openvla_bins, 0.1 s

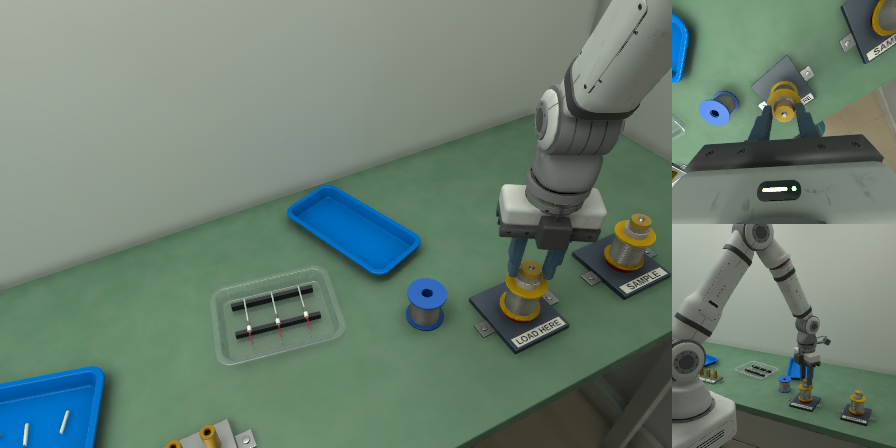R 258 57 668, 5 73 68, 99 6 -13, 34. Base. Camera 608, -5 -73 -68

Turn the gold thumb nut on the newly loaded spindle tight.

128 128 128 126 97 99 78 128 128 128
